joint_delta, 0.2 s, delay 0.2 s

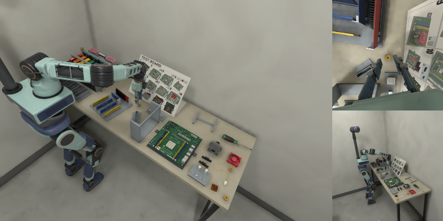R joints 79 77 66 100 -80 64 -89, 446 -282 64, 0 1 -100, 97 26 1, 42. Torso joints 406. Base. Camera -302 -895 1009, 61 31 -73, 55 -83 11

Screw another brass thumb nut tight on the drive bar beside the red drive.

R498502496499496496503500 B500500500
